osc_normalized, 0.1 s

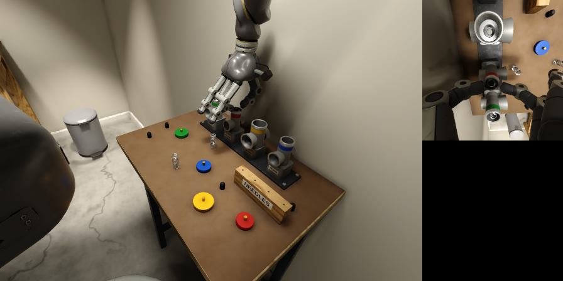R 658 -4 131, -3 2 -100, -93 38 4, 29, tips 0 -28 157, 30 114 166, 0 25 160, -30 114 166. Camera 118 -279 458, 65 45 -61, 58 -81 3

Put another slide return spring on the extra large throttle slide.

[-0.006, 0.002, 0.018, 0.000, 0.000, -0.021, 0.61, 0.000, 0.000, 0.000, 0.000, 0.007, -0.007, 0.000, 0.000, 0.000, 0.000, 0.000, 0.000]
